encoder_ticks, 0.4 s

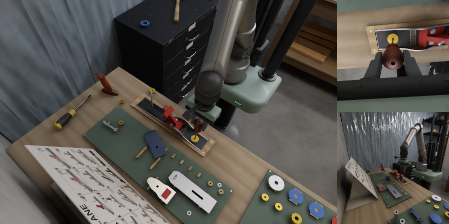R joints 23 14 36 124 -12 45 21, 426 68 946, 1 0 -100, 0 -100 0, 39. Torso joints 482. Base. Camera 846 237 1639, -46 -34 -82, -62 78 3
2308,2202,2463,3459,1916,2564,2290,39,482,0,0,2048

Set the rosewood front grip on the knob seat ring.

2302,2214,2457,3463,1904,2551,2299,29,482,0,0,2048
